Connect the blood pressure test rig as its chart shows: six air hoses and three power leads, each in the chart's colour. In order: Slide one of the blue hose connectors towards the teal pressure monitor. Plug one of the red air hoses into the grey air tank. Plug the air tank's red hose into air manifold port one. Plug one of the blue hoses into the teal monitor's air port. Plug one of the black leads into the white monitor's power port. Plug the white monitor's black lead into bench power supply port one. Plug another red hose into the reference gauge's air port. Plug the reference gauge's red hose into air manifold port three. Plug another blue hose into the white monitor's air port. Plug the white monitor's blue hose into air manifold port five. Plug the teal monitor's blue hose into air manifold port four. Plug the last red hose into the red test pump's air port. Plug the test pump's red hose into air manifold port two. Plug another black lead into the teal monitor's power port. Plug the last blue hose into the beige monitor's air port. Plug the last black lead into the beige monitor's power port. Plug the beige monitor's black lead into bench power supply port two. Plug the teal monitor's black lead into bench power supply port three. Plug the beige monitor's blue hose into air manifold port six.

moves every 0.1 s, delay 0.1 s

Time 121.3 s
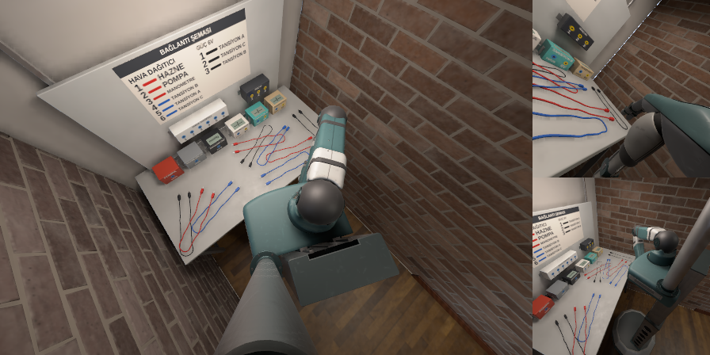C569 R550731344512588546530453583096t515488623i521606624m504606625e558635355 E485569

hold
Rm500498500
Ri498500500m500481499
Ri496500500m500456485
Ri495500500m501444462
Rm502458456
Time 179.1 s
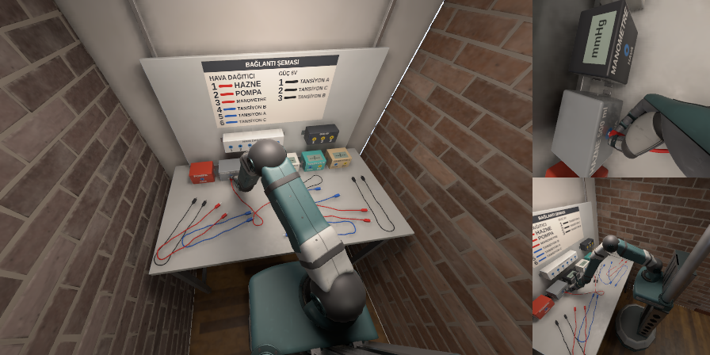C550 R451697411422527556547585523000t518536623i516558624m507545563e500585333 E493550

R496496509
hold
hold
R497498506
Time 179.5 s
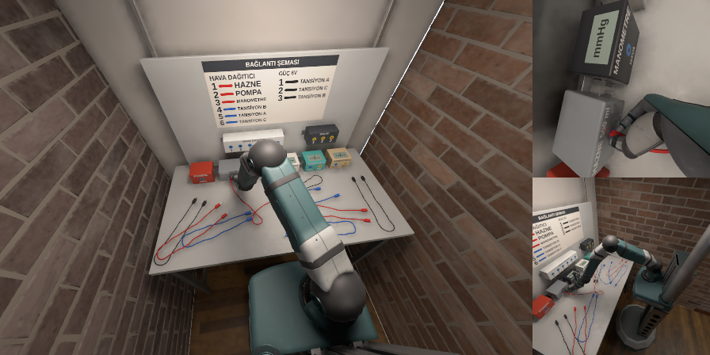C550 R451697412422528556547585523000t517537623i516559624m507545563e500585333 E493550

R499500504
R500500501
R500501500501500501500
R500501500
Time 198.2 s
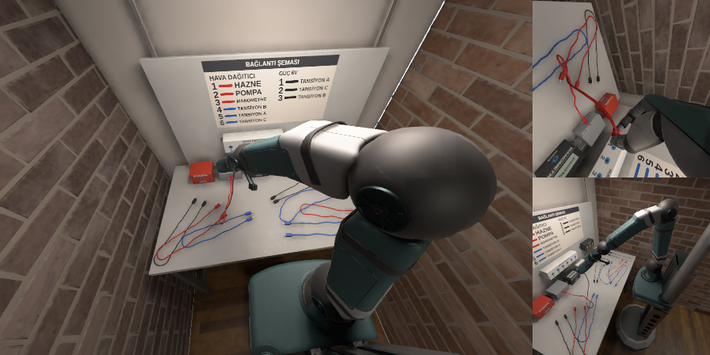C550 R467628365517571568402520503000t514539625i516561626m506545562e534537271 E493550

R478471458500486497500
R480475461500486495500
R481481470501486494500
R484501499501491494500
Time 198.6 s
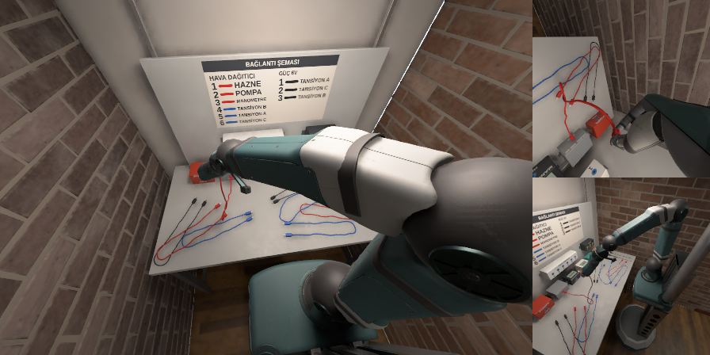C550 R458616349507570571405526484000t514539625i516561626m506545562e541536264 E493550

R488521528501497493500
R491532544500501493500
R495534545500501494500
R499534543501501495500
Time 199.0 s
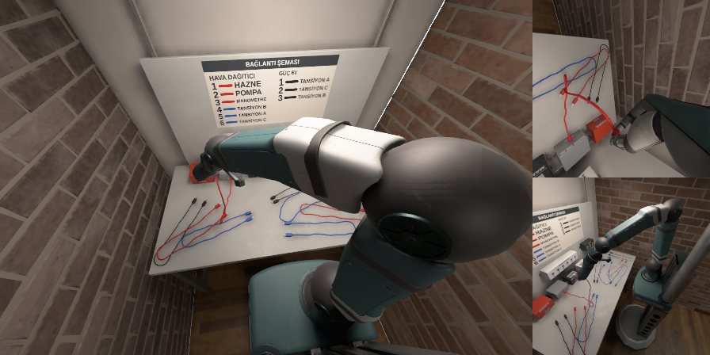C550 R454625360511569572409536480000t514539625i516561626m506545562e528538277 E493550

R501534543501501495500
R502535544501501495500
R503535544501501496500
R504534545501502496500
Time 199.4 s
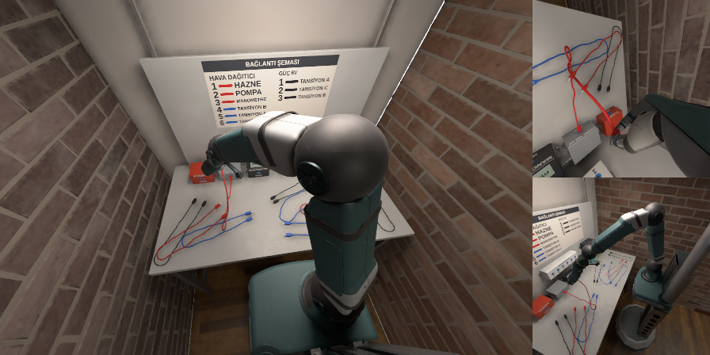C550 R454639379518567572412543481000t514539625i516561626m506545562e516544293 E493550

R504532547500502497500
R503529549500503497500
R501524549501503498500
R500517544501502499500
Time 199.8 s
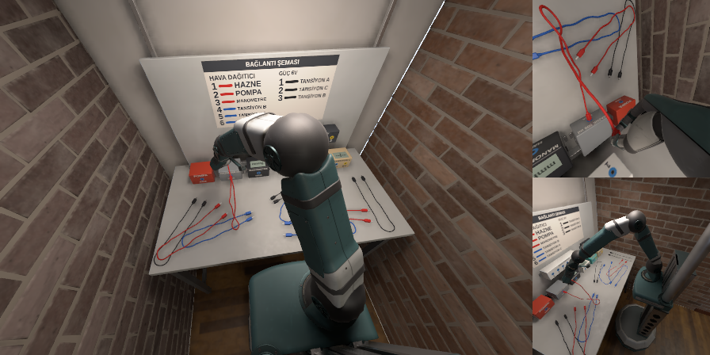C550 R455652399524567571413547484000t514539625i516561626m506545562e508555310 E493550

R499512536501502500500
R499507526501502500500
R499504516
R500501508
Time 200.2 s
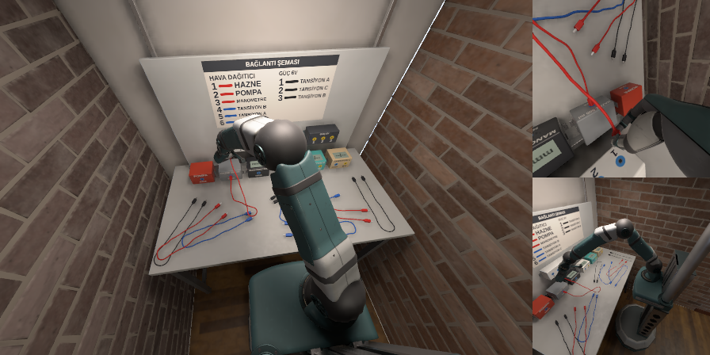C550 R455657412526566570413548487000t514539625i516561626m506545562e505562318 E493550

hold
hold
Rt506527488
hold
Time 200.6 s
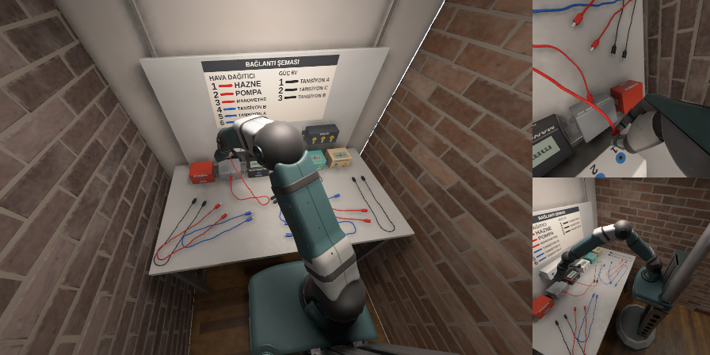C550 R454657414526566571413548487000t514539625i516561626m506545562e505563318 E493550

R500500500
hold
hold
hold
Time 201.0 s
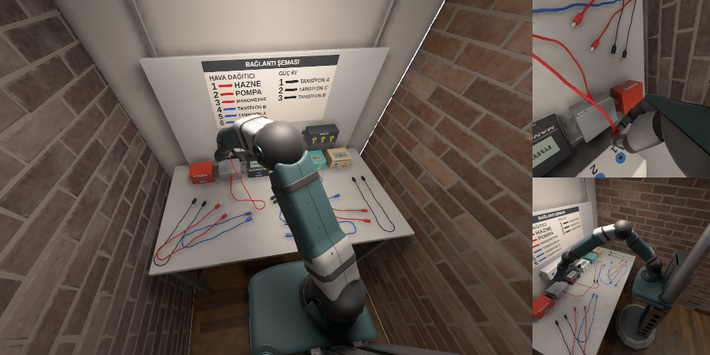C550 R454657414526565571413548487000t515539625i516561626m506545562e505563318 E493550

hold
hold
hold
hold
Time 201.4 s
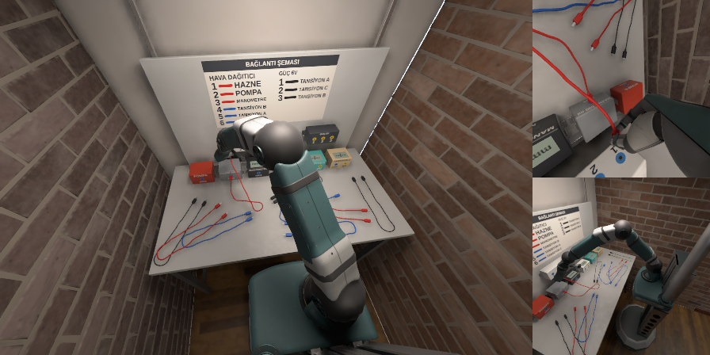C550 R454657414526565571413548487000t515539625i516561626m506545562e505563318 E493550

hold
hold
R501499503500501500500
R501498506
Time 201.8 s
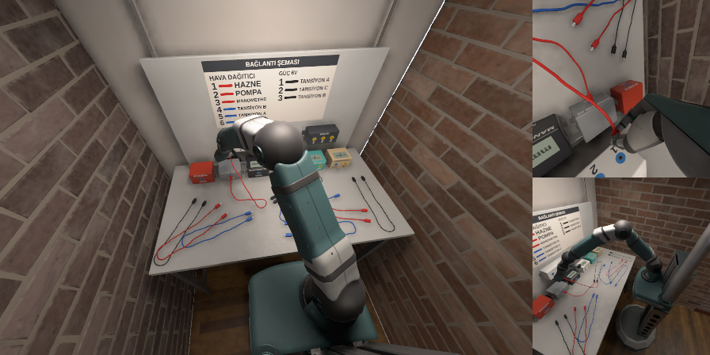C550 R454657414526566571413548487000t515539625i516561626m506545562e505563318 E493550

R501497508500501500500
R501498508500501500500
R501498509500501500500
R500498509500501500500
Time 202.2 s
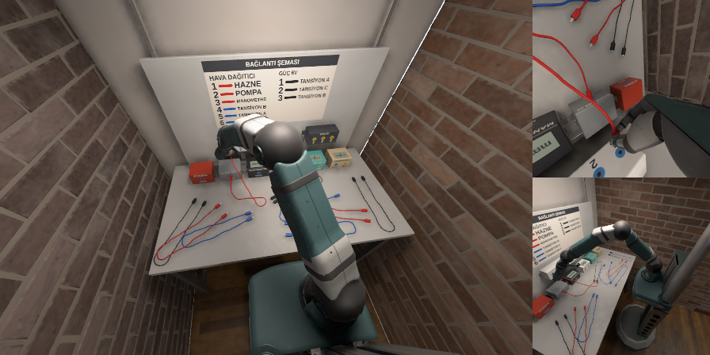C550 R455656417527566570413548489000t515539625i516561626m506545562e505564320 E493550

R500499508
R500500507
R500499505
R500499504
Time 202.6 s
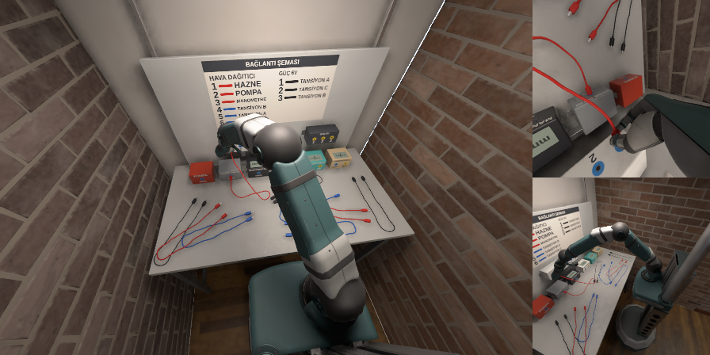C550 R455656420528566570413548489000t515539625i516561626m506545562e505566322 E493550

R499500502500501501500
R499501502
R499501502500501501500
R499500503500502502500
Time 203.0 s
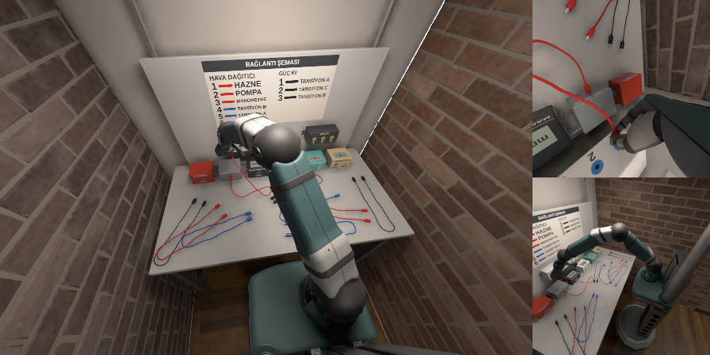C550 R454656421528566570413548490000t515539625i516561626m506545562e505567322 E493550

R500499504500503502500
R501499505500503502500
R501499505
hold
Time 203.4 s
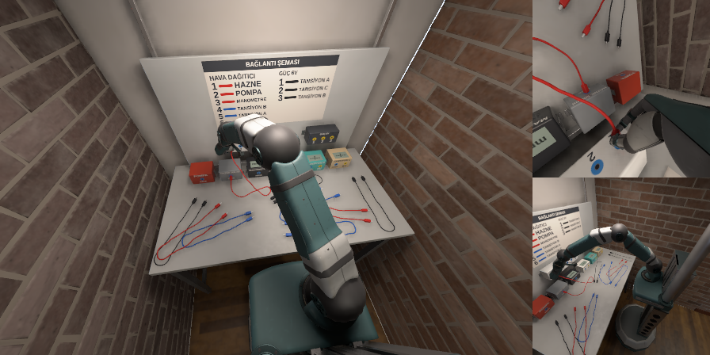C550 R454656422529567568411545493000t515539625i517561626m506545562e505568323 E493550

hold
hold
hold
hold
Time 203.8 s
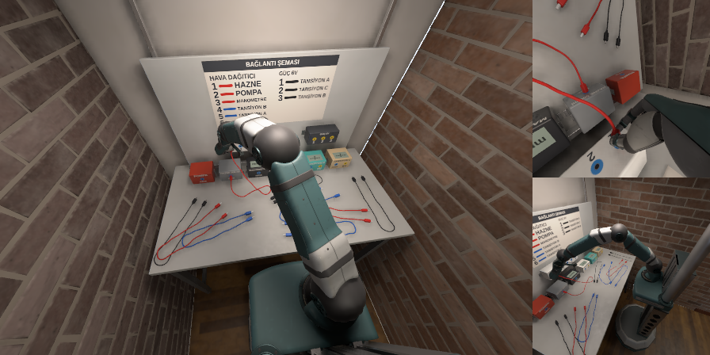C550 R454656423529567568411545493000t515539625i517561626m506545562e504568323 E493550

R501500505t505536481i506463481
R502499507t506540478i507461478
R503499508t506540477i507460477
R503498509501500499500t507540477
R503499511
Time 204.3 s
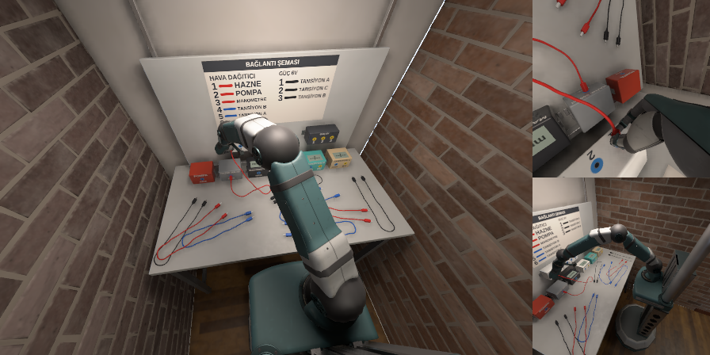C550 R454656424529567568411546493000t515540625i516561626m506545562e504569324 E493550

R503499512
R503498512
R503498512
R504499511
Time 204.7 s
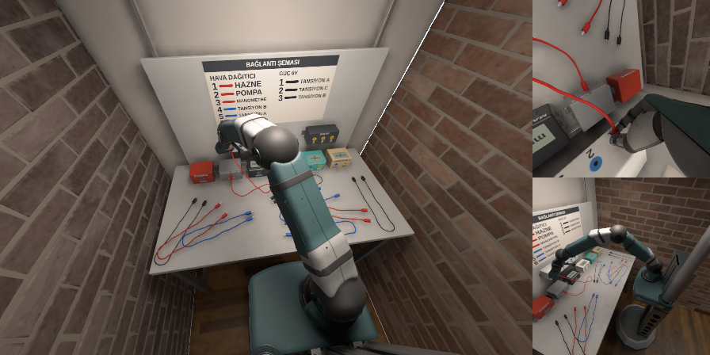C550 R454656425530567568412547493000t516540624i517562626m506545562e504570325 E493550

hold
R502499506
R500500503501500501500
R500500501
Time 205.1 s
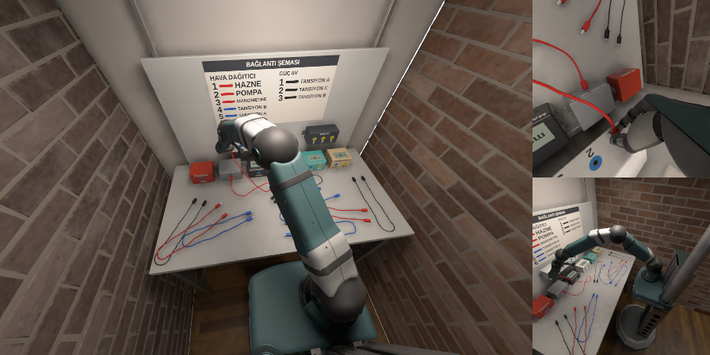C550 R454656425529567569412546493000t516540624i517562626m506545562e504569325 E493550

R500500499501501501500
R500499499
R500499499
R500499500500500500500
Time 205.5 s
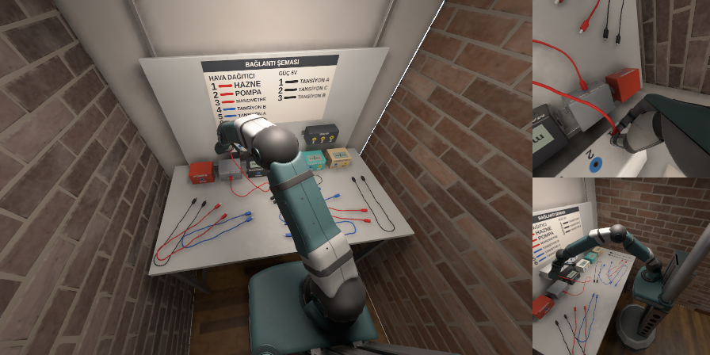C550 R454656424529567569411545493000t515540624i516562626m506545562e504569324 E493550

hold
hold
hold
Rt504531485i505468485
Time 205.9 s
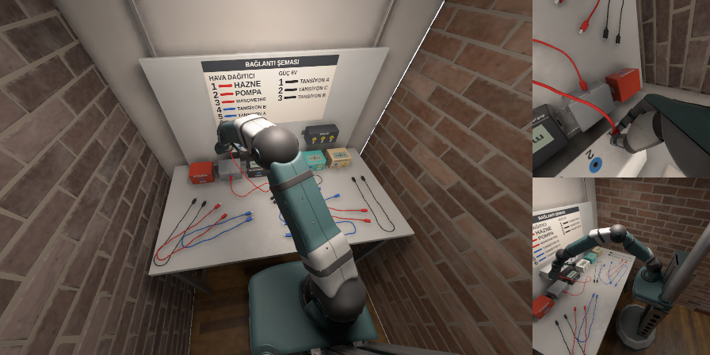C550 R454656424529567569411545493000t515540624i516561626m506545562e504569324 E493550

Rt501511496i501488496
Rt500499500i500501500
Rt500497500i500503500
Rt500496500i500505500
Rt501487499i500510499m500499505
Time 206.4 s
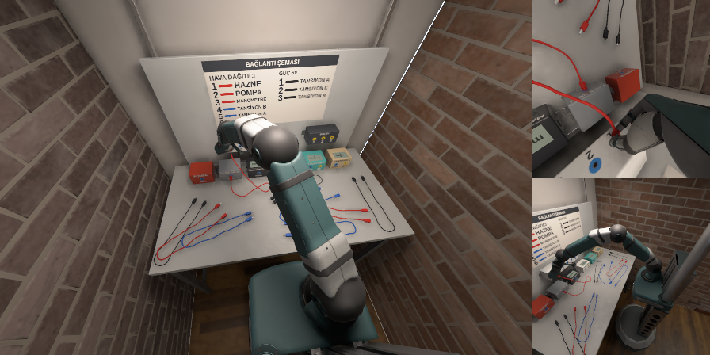C550 R454656424529567569411545493003t514536625i516564626m506545562e504569324 E493550

R501500500i499507499m500499506
Rt500492500i499501500m500500506
Rt500498500i499497500m500500506
Rm500500505
